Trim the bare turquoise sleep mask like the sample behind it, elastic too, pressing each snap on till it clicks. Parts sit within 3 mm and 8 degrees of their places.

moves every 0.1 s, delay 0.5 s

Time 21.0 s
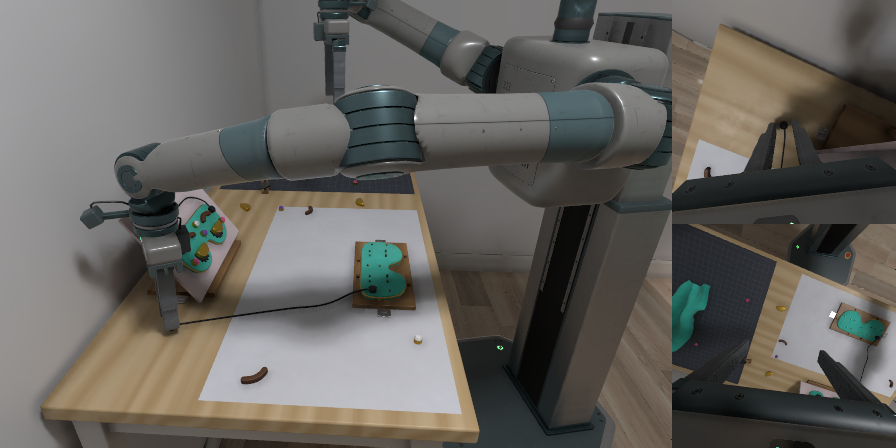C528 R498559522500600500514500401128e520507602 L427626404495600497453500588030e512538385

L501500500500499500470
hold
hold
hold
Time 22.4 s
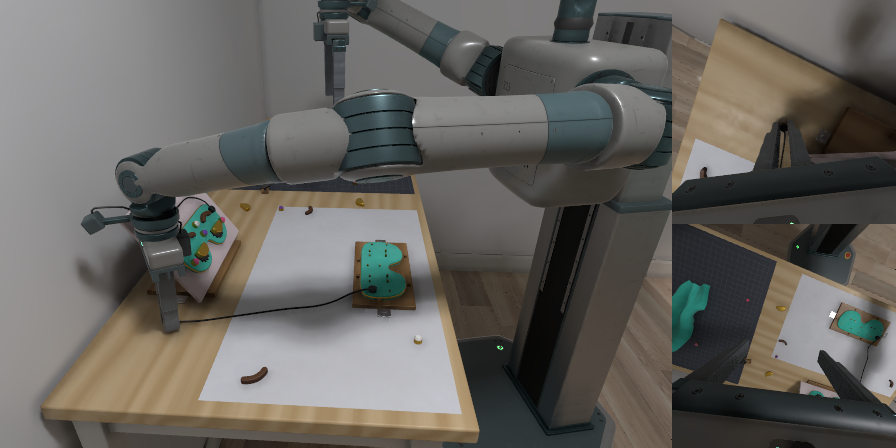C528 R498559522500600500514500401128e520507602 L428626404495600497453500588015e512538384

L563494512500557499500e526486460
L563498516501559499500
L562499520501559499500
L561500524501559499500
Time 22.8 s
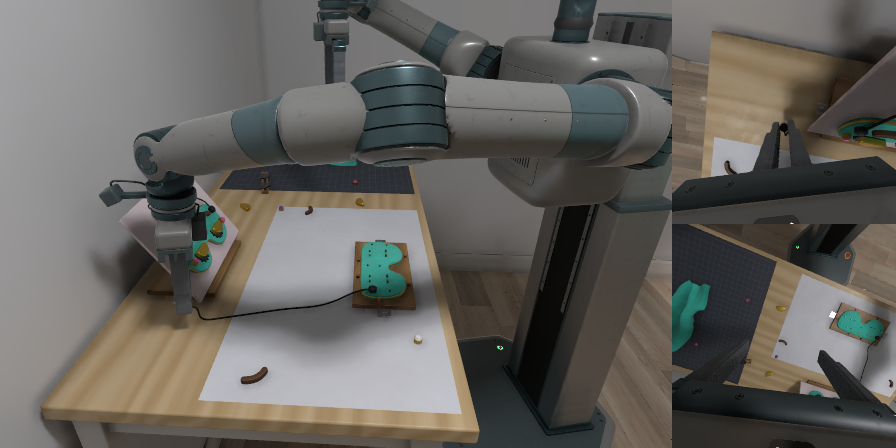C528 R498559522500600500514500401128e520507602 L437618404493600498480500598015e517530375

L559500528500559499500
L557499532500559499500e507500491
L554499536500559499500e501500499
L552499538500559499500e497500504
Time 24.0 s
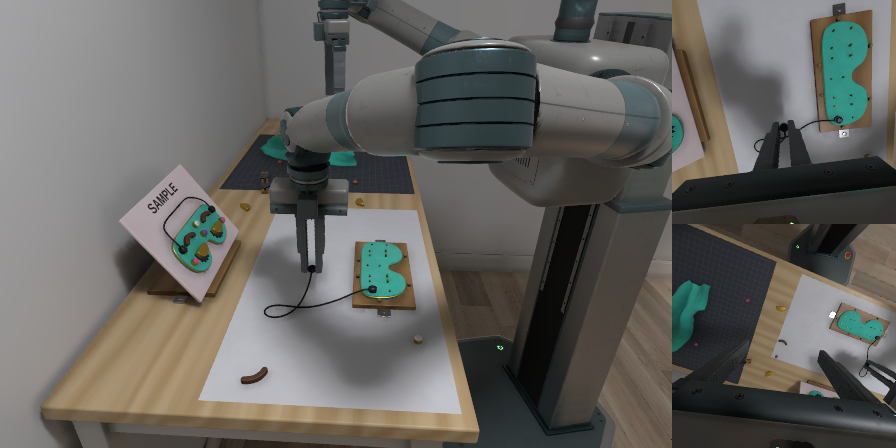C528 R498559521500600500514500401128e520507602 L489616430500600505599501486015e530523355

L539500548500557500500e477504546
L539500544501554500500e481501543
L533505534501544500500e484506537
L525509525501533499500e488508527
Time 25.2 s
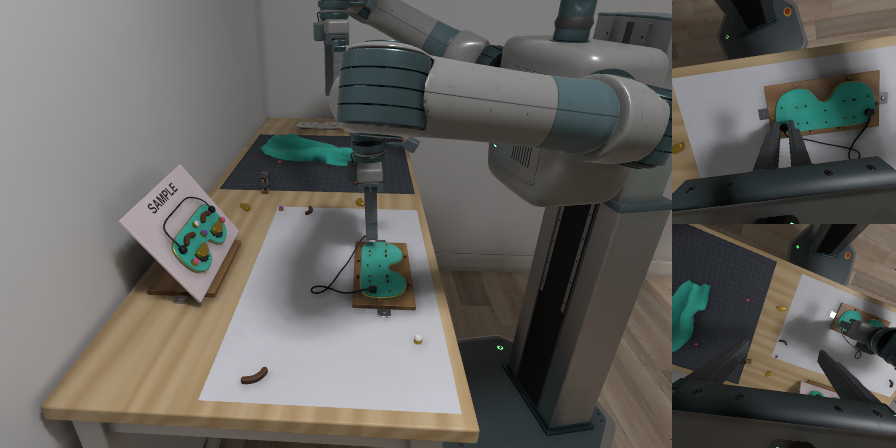C528 R498559522500600500514500401128e520507602 L518620466506600499493500400015e513526386

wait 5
L501500499
hold
hold
L500503499
L500506498500499500500
L500507498
L501506499
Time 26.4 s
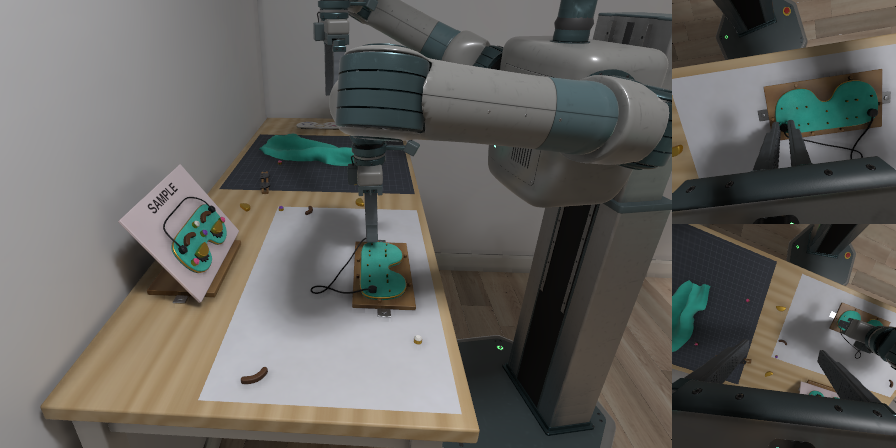C528 R498559522500600500514500401128e520507602 L518621466506600499493500400015e513527386

L501505499
L501505499
L501506499
L501509499
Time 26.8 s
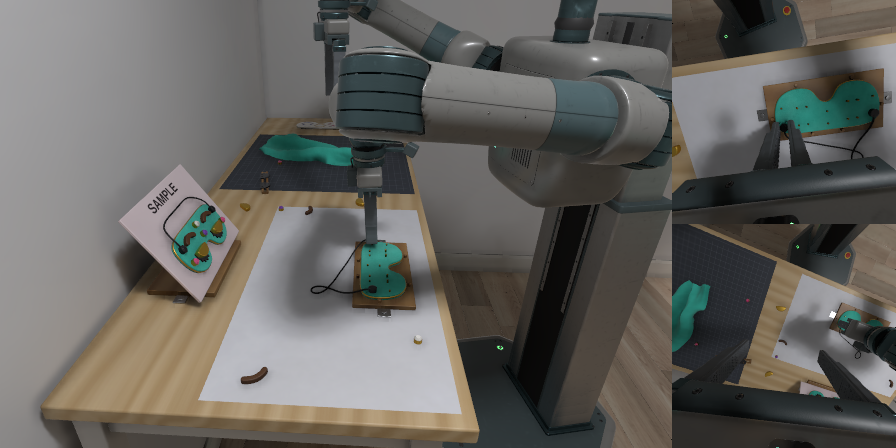C528 R498559522500600500514500401128e520507602 L518622466506600499494499400015e513528386

L500510499
L501512499
hold
hold
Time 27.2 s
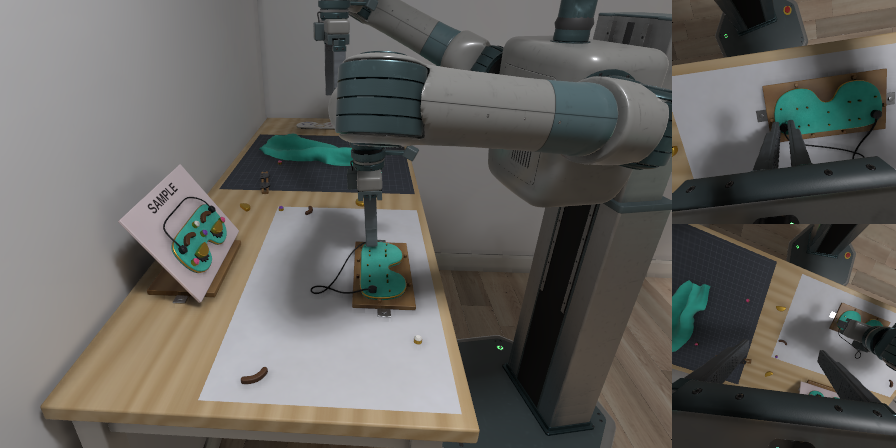C528 R498559522500600500514500401128e520507602 L518623466507600499494500400015e512529386

hold
hold
L501504499
L501500499500500500510
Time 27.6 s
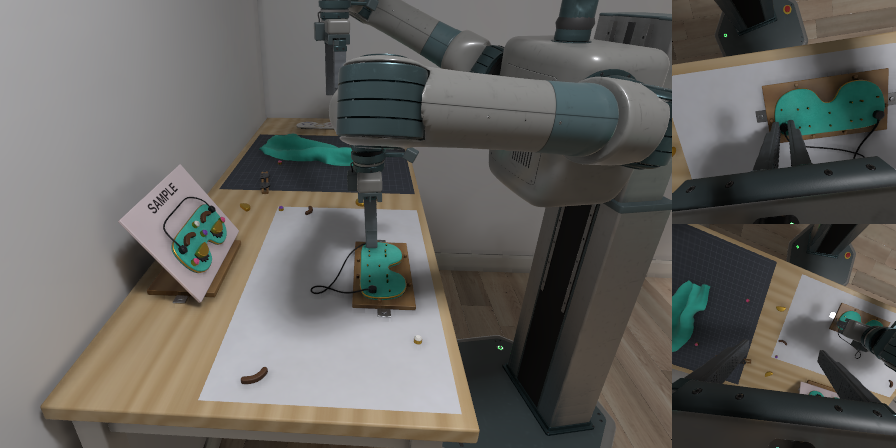C528 R498559522500600500514500401128e520507602 L518624466506600499494499400015e512530386

L501499499500500500507
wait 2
L501497500
L501492500
L501486498
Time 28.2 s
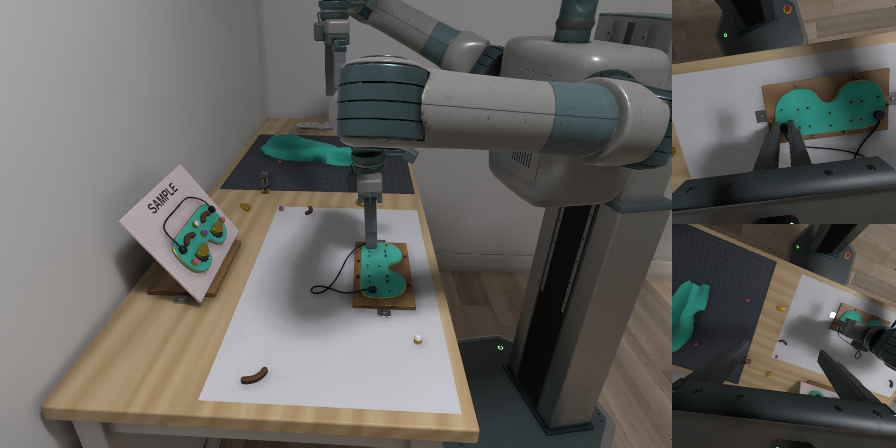C528 R498559522500600500514500401128e520507602 L518625466506600499494500400023e512530386

L502479491501500501500
L505475480501500501506
L509479462e519483461
L513485445500500501500
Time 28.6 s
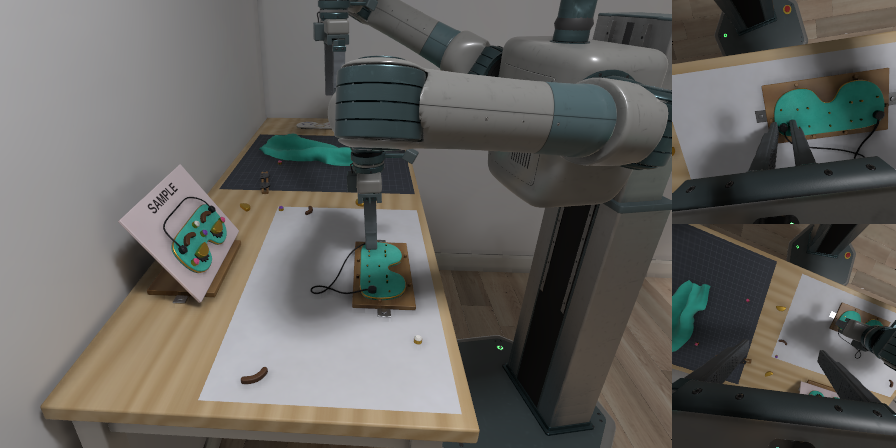C528 R498559522500600500514500401128e520507602 L518624466506600499494499400022e512530386

L515492431500500502500
L516496424
L517499420500500502500e551502424
L518500419e558503426
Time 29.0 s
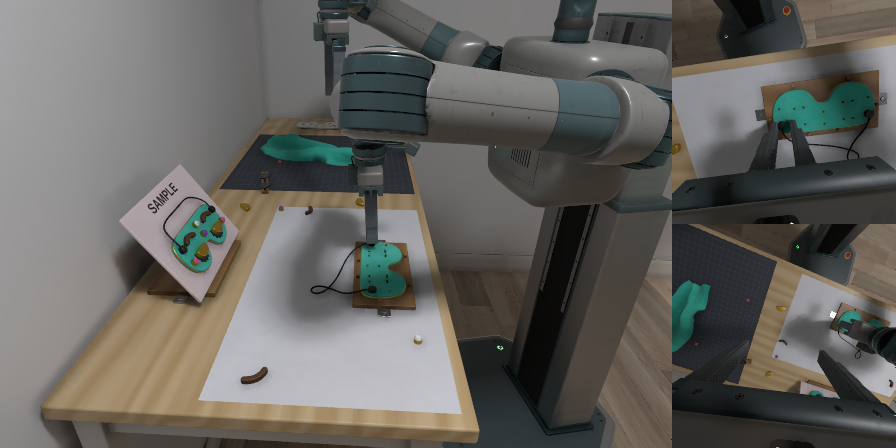C528 R498559522500600500514500401128e520507602 L519618463506600500494500400028e515525380

L519500420499500502500
L518500420
L518503422499501502500
L517507426e576517443
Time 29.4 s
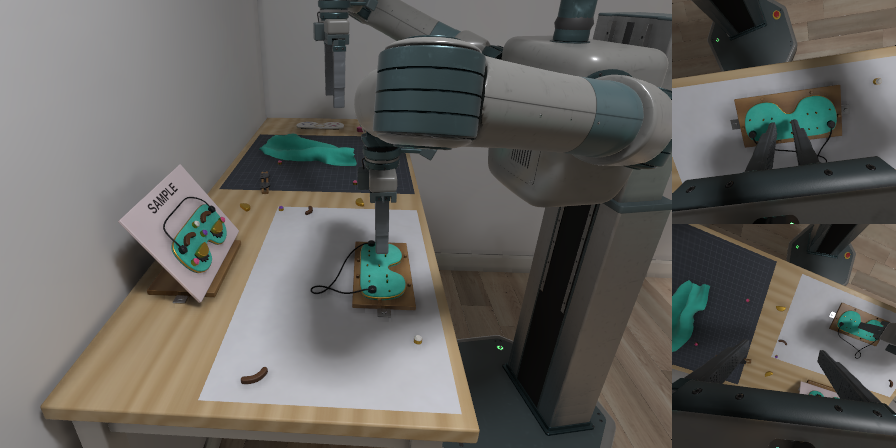C528 R498559521500600500514500401128e520507602 L523616442504600500494500400028e528524357

L514514440e562518458
L511519456499500501500e545517472
L506519474e525514484
L503515487e510510493
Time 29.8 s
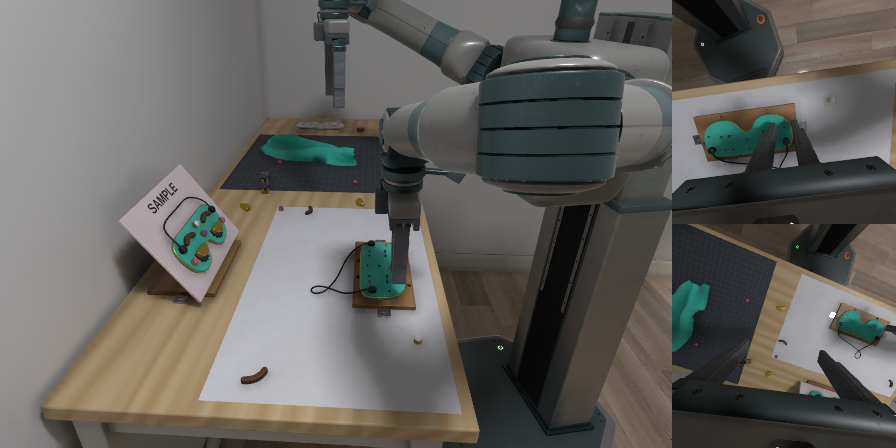C528 R498559521500600500514500401128e520507602 L528616416502600500494500400028e550526334

L502510495e501506499
L501506499
L501503500500500500500
hold
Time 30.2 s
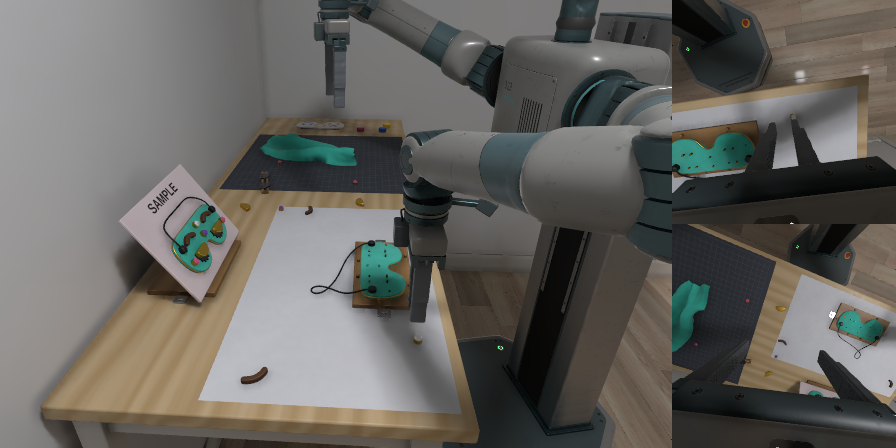C528 R498558521500600500514500401128e520507602 L532620397500600500493500400028e568532323

hold
hold
hold
hold
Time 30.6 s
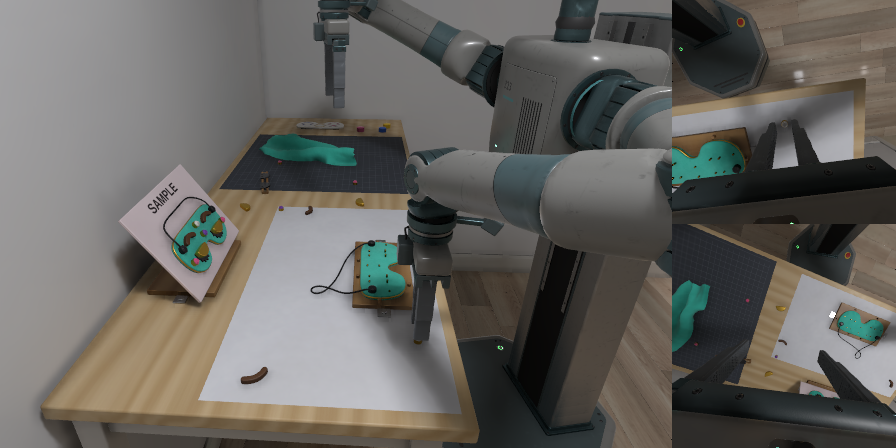C528 R498559521500600500514500401128e520507602 L533624395500600500493500400028e568533322

L500499502
hold
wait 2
L501499501
hold
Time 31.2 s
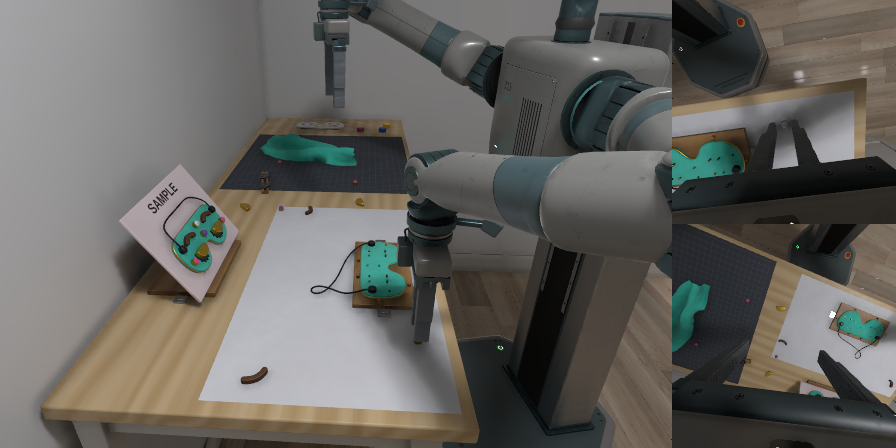C528 R498559521500600500514500401128e520507602 L532624395500600500493500400028e568533322

hold
L501504499
L501508498
L501511498
L501512499
L501509500
L500506500
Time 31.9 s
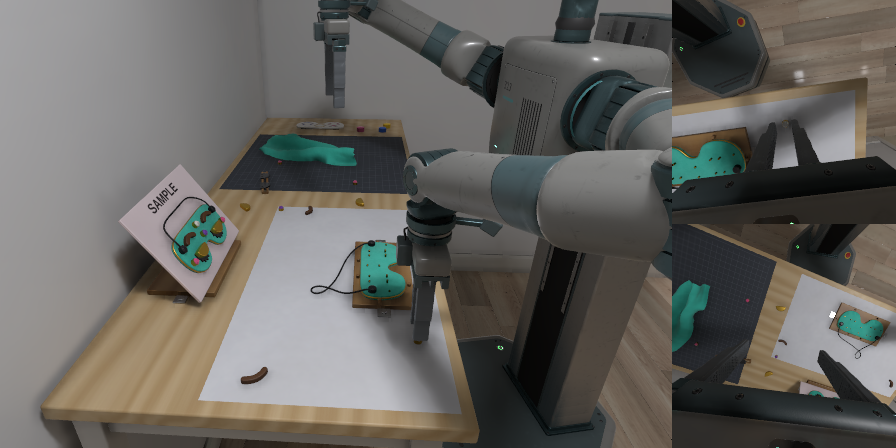C528 R498559521500600500514500401128e520507602 L532624396500600500493500400028e568533322

L501503500
hold
hold
L501500500500500500472
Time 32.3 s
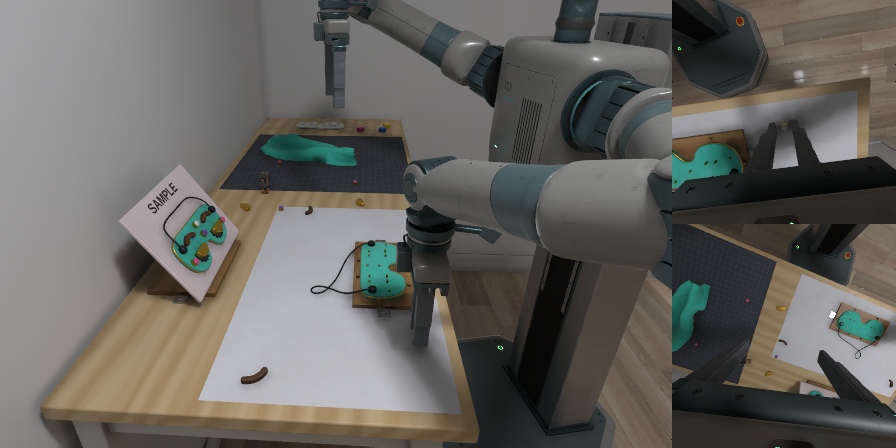C528 R498559521500600500514500401128e520507602 L532628395500600500493500400028e568536322

hold
hold
hold
hold
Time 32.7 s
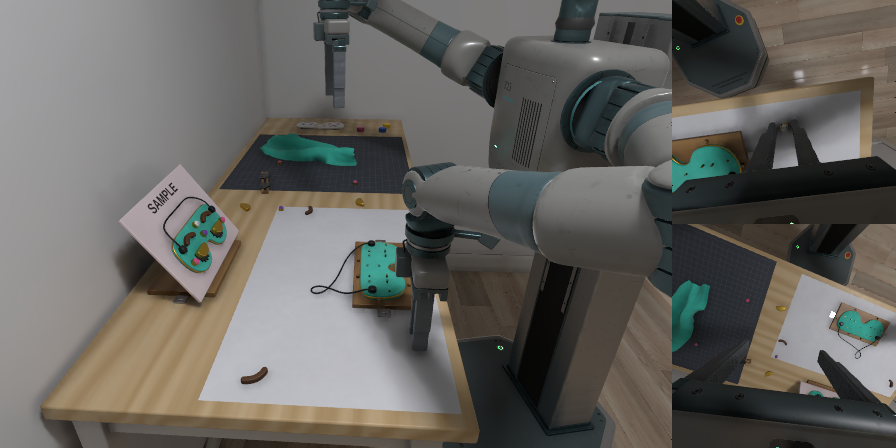C528 R498559521500600500514500401128e520507602 L532629395500600500493500400028e568536322

hold
L501493500
L500486502
L498478508
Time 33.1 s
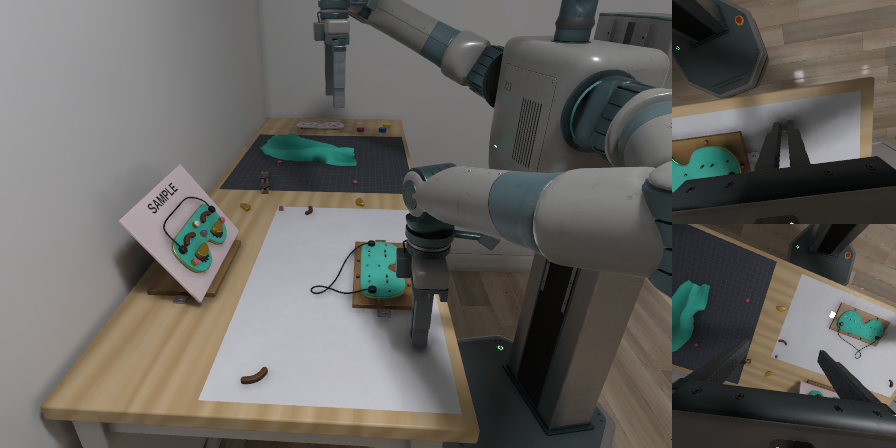C528 R498559521500600500514500401128e520507602 L532629395500600500493500400013e568536322

L495473517e483482511
L489470533e465476522
L484470548e449473534
L480477560e437476546
L478486567
L477494569
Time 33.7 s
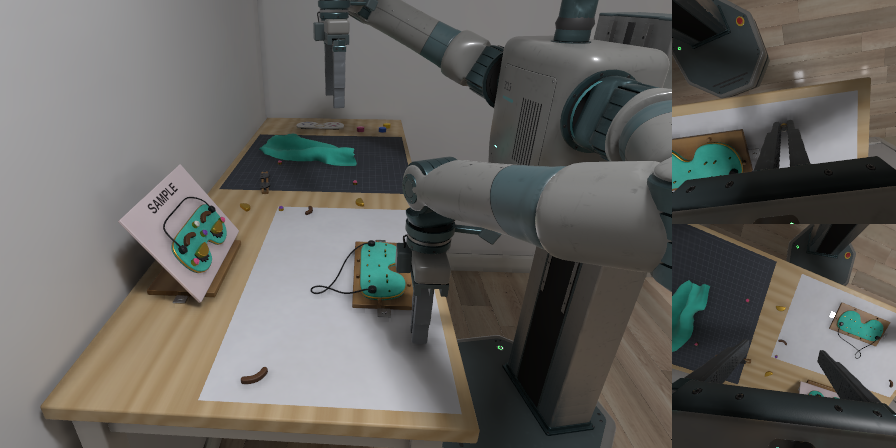C528 R498559521500600500514500401128e520507602 L532626395500600500493500400013e568535322

L477498570
L477499569e444496562
L479500565e451498562
L483504553e463501550
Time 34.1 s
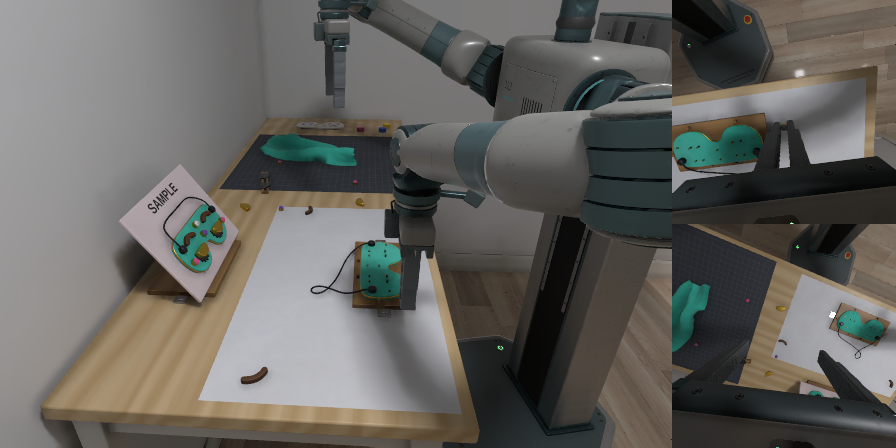C528 R498559521500600500514500401128e520507602 L527617411500600499493499400013e549525335

L488510539
L494512523
L497511511
L500508504
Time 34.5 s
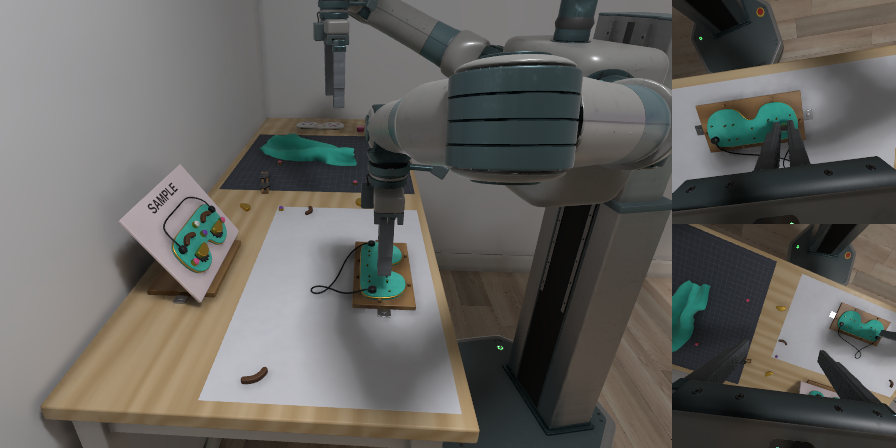C528 R498559521500600500514500401128e520507602 L520616430501600499493499400013e534524350

L501506500
hold
hold
hold
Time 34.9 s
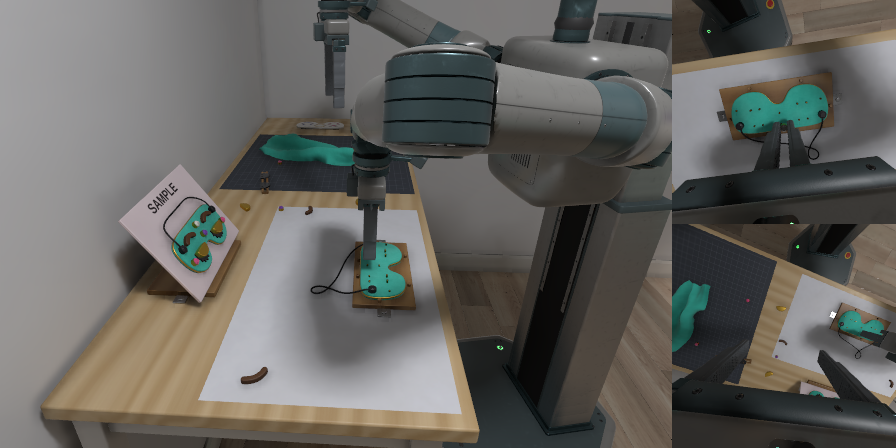C528 R498559522500600500514500401128e520507602 L515619445501600500493500400013e523526365

hold
hold
hold
L501499499
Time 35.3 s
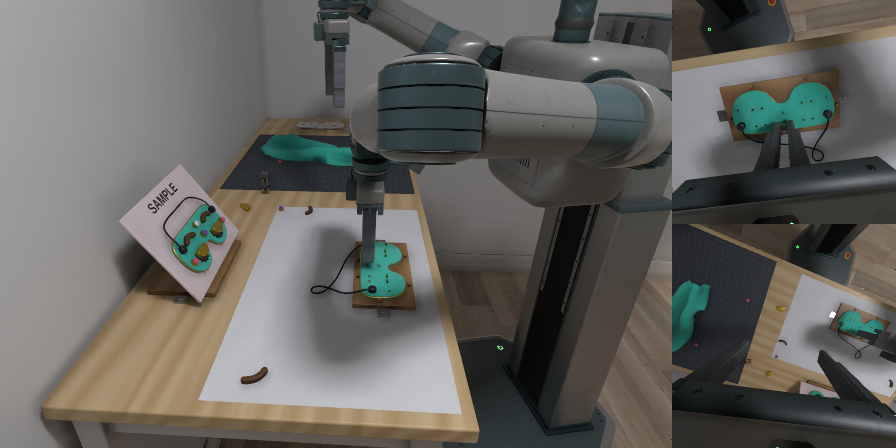C528 R498559522500600500514500401128e520507602 L515621445500600500493500400013e522527365

hold
hold
L501500499
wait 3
L501503499
L500506499
L500507499
L500506500
L501505500
L501505500
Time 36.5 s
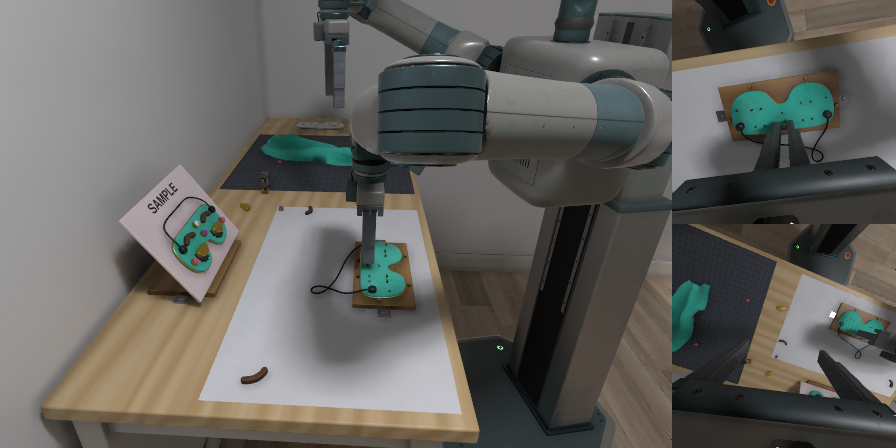C528 R498559522500600500514500401128e520507602 L515621445500600500493500400013e523527365

L501506500
L501507500
L501508500
L501510499
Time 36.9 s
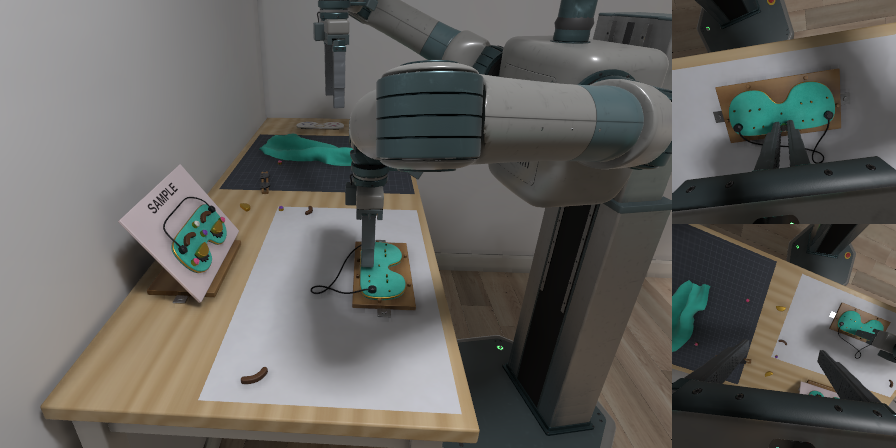C528 R498559521500600500514500401128e520507602 L514623445500600500493500400013e522529365

L501511499
hold
hold
hold
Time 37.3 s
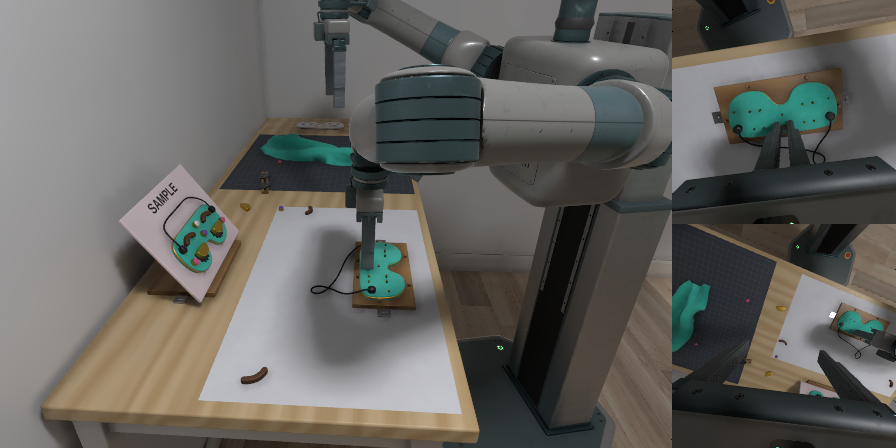C528 R498559522500600500514500401128e520507602 L514624445500600500493500400013e522530365

hold
hold
L502504499
L502500499500500500510
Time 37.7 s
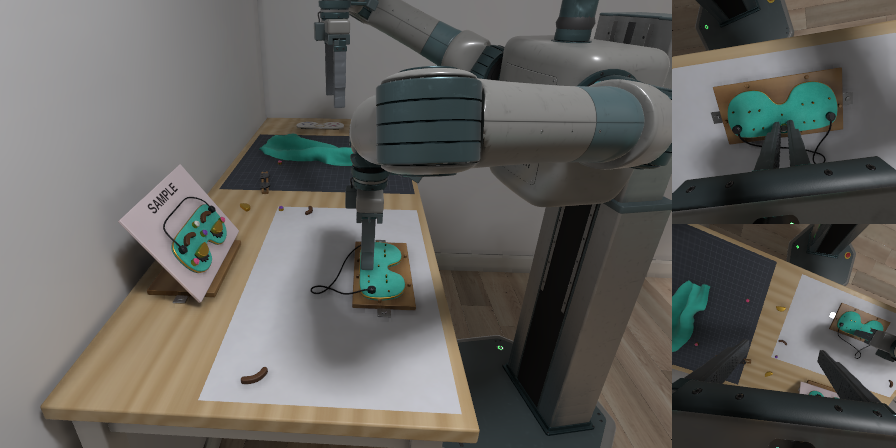C528 R498559522500600500514500401128e520507602 L514625445500600500493500400013e522530365

L502499500500500500507
hold
hold
L502497500
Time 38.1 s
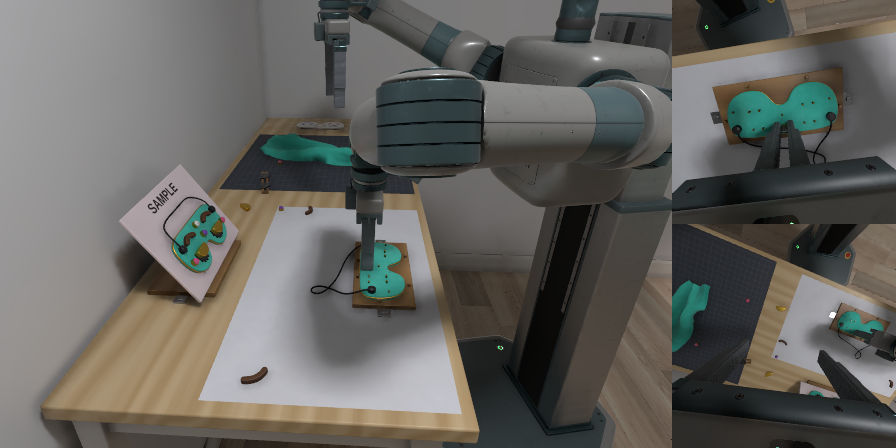C528 R498559522500600500514500401128e520507602 L514625445500600500493500400013e522530365

L501492499
L500486499500499500500
L498479495500494500500e506484495
L495476491500486500510
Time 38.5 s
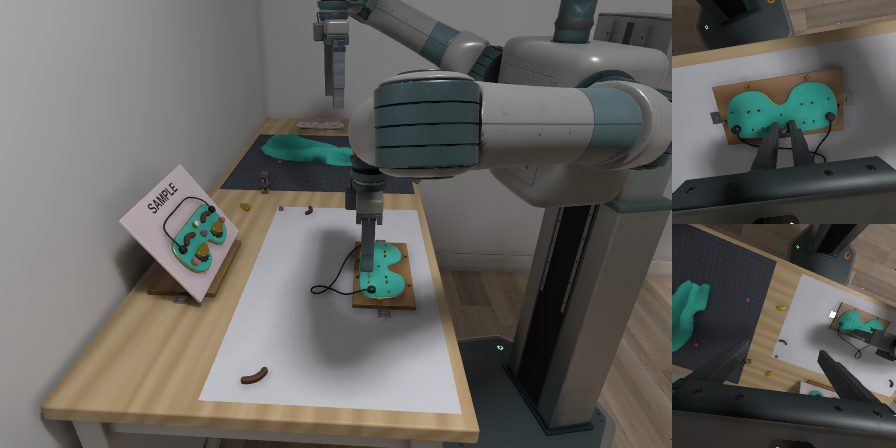C528 R498559521500600500514500401128e520507602 L514625445500600500493500400020e522530365

L489478482500472500500
L484484474500460500500
L480491467500450500500e518495476
L477496464500444500500e518498475
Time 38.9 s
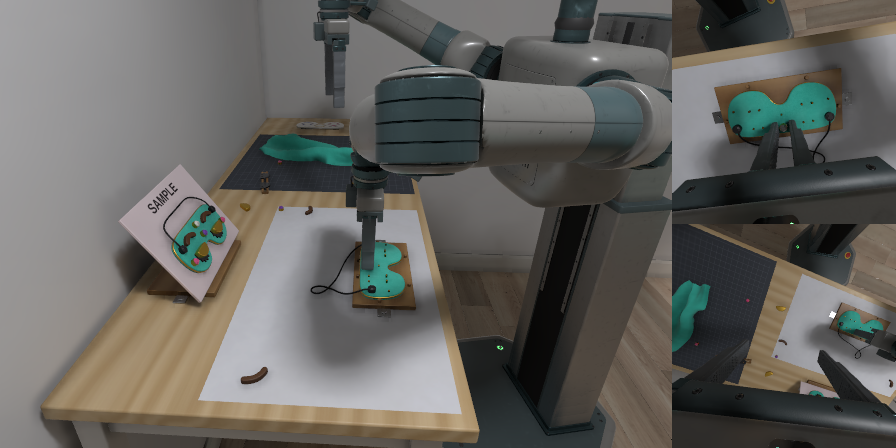C528 R498559522500600500514500401128e520507602 L514622445500600500494500400020e523528364

L476498462500441500500e518498477
L476499462500441500500
L476499462499441501500
L476499462499440501500
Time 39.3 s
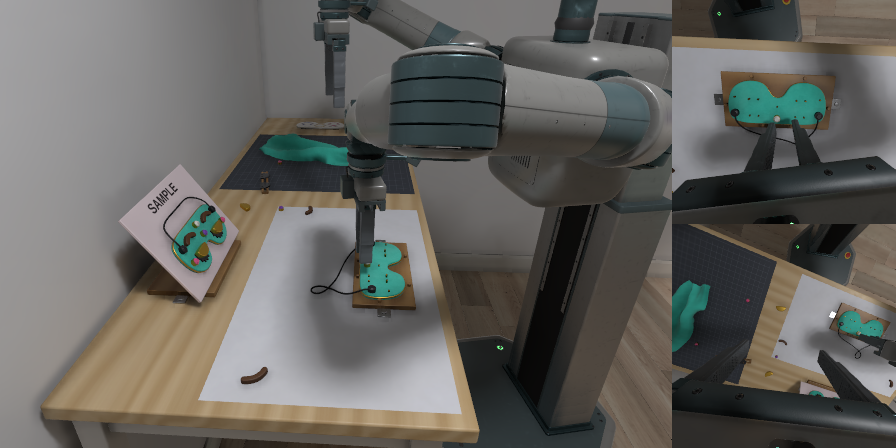C528 R498559522500600500514500401128e520507602 L511616439500600500524500403030e527524358

L476500462499440501500
L476499462500440500500e514501485
L476499462500440500500e513501486
L476499462500440500500e511499489
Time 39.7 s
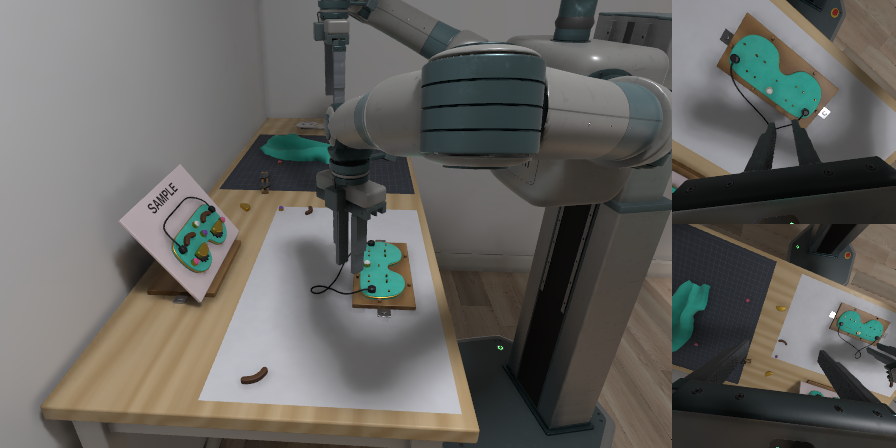C528 R498559521500600500514500401128e520507602 L504616429501600500572500431030e532523352

L476499462499440501500
L476500462499440501500
L476499462499440501500
L476499462500440500500e506502494
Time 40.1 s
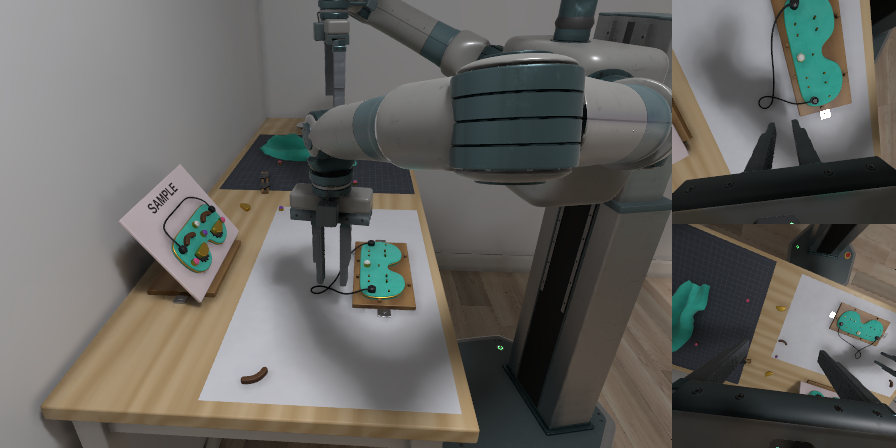C528 R498559521500600500514500401128e520507602 L495616415501600500600499497030e538524345

L476499462500440500500e505499496
L475499462499440500500
L475499462499440501500
L476499462499441501500
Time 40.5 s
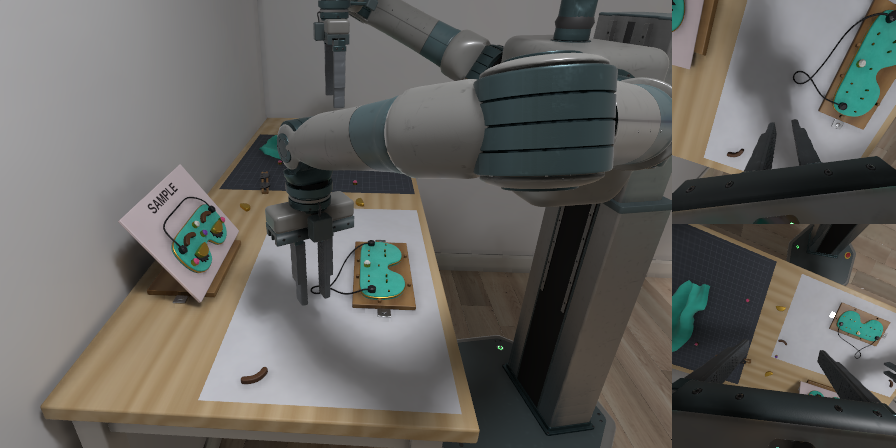C528 R498559521500600500514500401128e520507602 L488616405500600500585500552030e541524343

L477502463499442501500
L478507465499445500500
L482514471499455500500e494507504
L487519479500467500500
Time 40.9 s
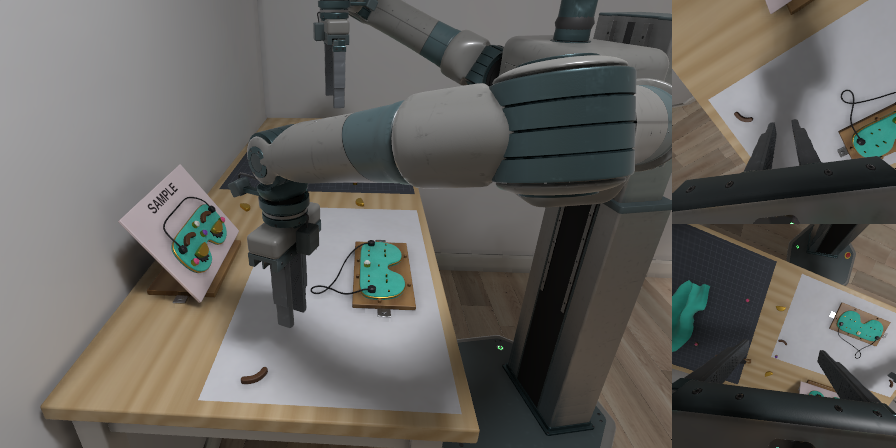C528 R498559521500600500514500401128e520507602 L479616391501600500527499596030e543524341

L493518488500480501500
L497515494
L499509498
L501506499
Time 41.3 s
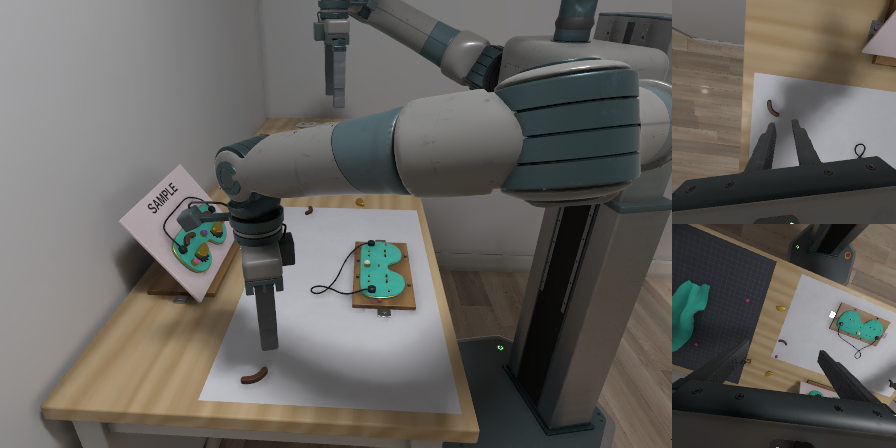C528 R498559521500600500514500401128e520507602 L472616381500600500472500596030e543525340

L501503500
hold
hold
hold
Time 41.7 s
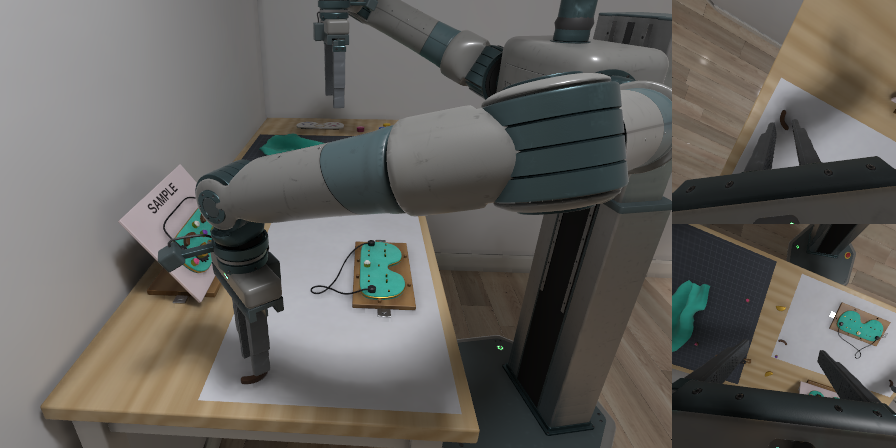C528 R498559521500600500514500401128e520507602 L468623376500600501445500583030e542528341

hold
hold
L501498501
hold
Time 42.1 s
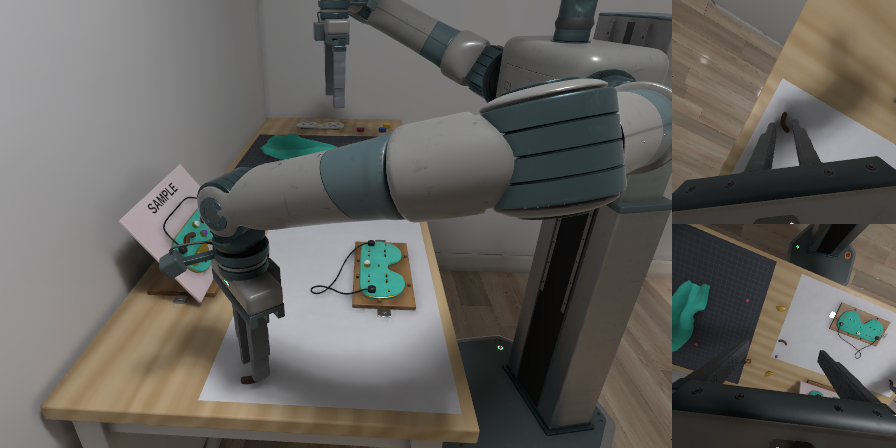C528 R498559521500600500514500401128e520507602 L468624375500600500444500583030e542529341

hold
L500503500
L499508500
L499511499
L500511500
L500508500
L501506500
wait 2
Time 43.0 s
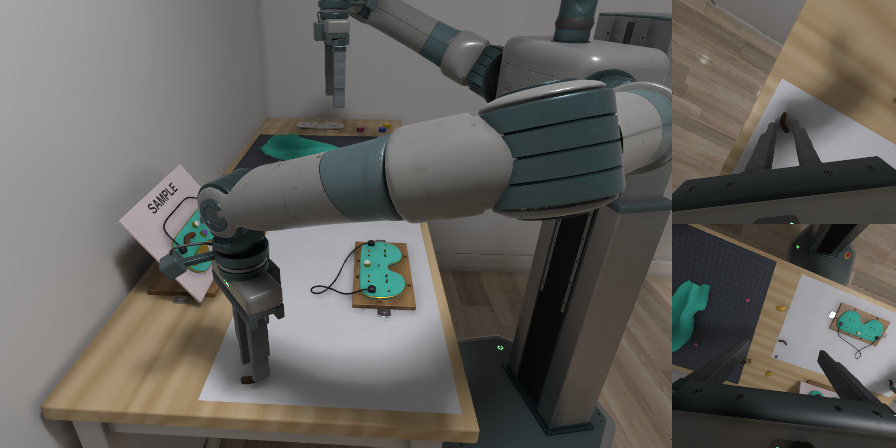C528 R498559521500600500514500401128e520507602 L468625376500600500444500583030e541529341

hold
L501499500500499500470
hold
hold
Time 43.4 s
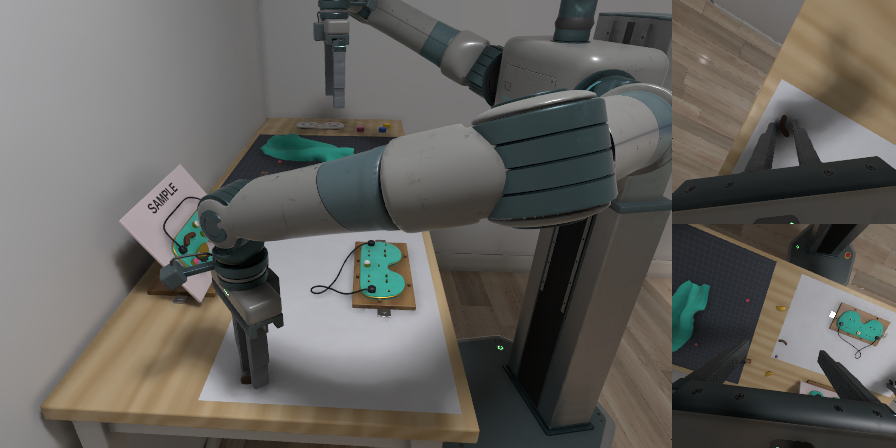C528 R498559521500600500514500401128e520507602 L468628375500600500445500583030e541531341

hold
hold
hold
L501493501
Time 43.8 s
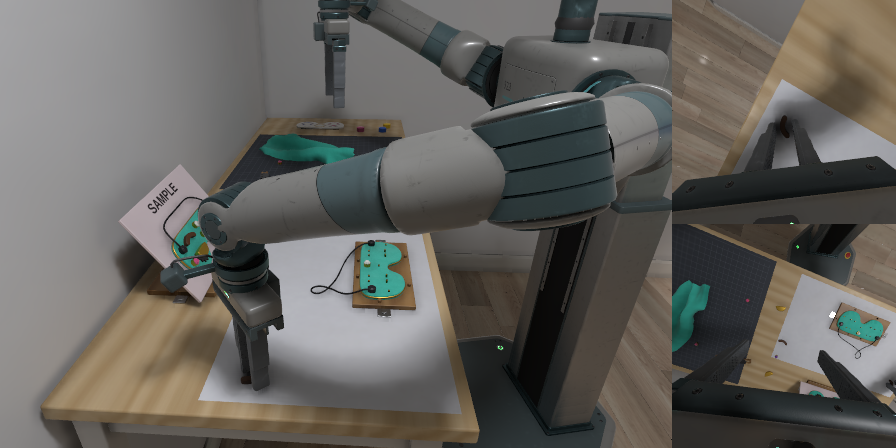C528 R498559521500600500514500401128e520507602 L468629375500600500444500583012e541531341

L502486502499502500500
L505478506500507500500
L512473513500515500500
L522470526500529500500
L532470538500542500500e506481499
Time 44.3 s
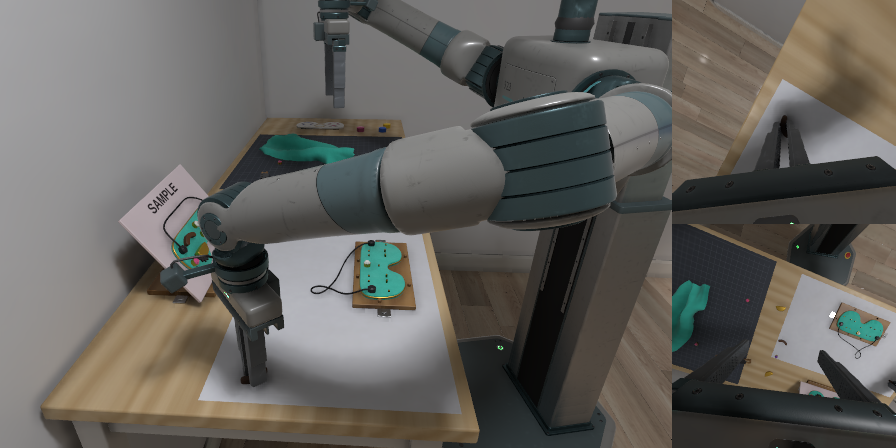C528 R498559521500600500514500401128e520507602 L468629375500600500444500583012e541531341

L539477548500552500500
L543486553500558499500
L546494555500560499500
L546498556500562499500e493497507
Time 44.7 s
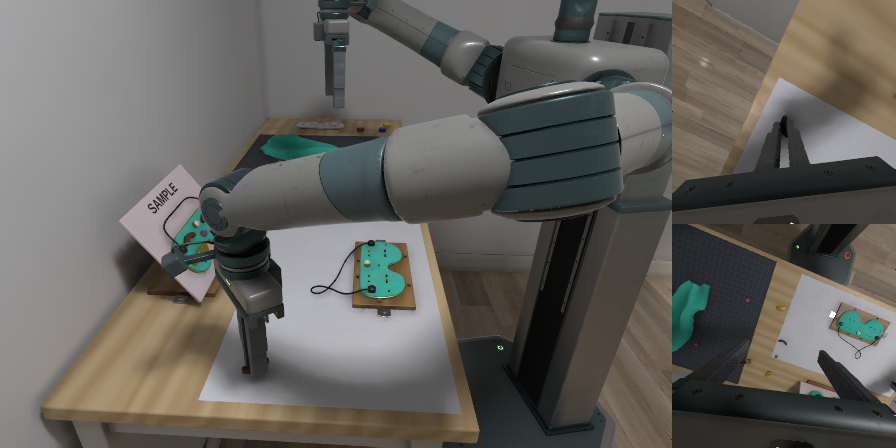C528 R498559521500600500514500401128e520507602 L470622378500600500452500588012e543527340

L547499556501562499500e490497510
L547499556501562499500e486497514
L547499556501562499500e483497518
L547500556501562499500e479497523
